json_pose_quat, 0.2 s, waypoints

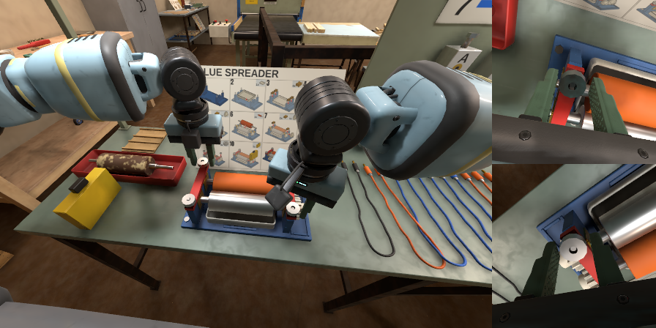R 402 -68 110, 1 0 -100, 37 93 0, 35. L 516 149 109, 0 1 -100, 5 -100 -1, 35. Base. Head 6 46. Camera 206 8 427, 69 7 -72, 10 -100 0
{"right": {"position": [0.402, -0.068, 0.110], "rotation": [0.005, 0.189, 0.982, 0.001], "gripper": 0.035}, "left": {"position": [0.516, 0.149, 0.109], "rotation": [0.004, -1.000, -0.027, -0.002], "gripper": 0.035}, "base": [0.000, 0.000, 0.000], "head": [0.100, 0.800]}

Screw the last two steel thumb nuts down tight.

{"right": {"position": [0.401, -0.069, 0.110], "rotation": [0.006, -0.259, 0.966, -0.001]}, "left": {"position": [0.516, 0.149, 0.110], "rotation": [0.004, -0.887, -0.462, -0.001]}, "head": [0.094, 0.799]}
